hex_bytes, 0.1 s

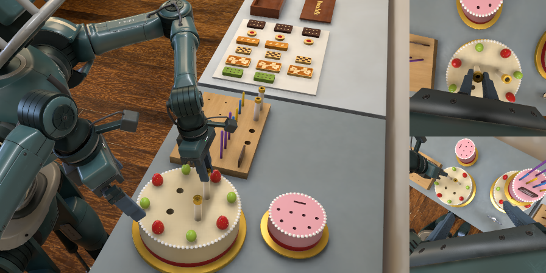R -133 572 523, 38 91 18, 43 0 -90, 110. L 5 790 774, 21 98 -7, -32 0 -95, 21. Base. Camera 1822, 0 66 75, 100 0 0

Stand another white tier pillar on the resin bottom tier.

8008008008008008000007FB80081A800800800DA9800800800
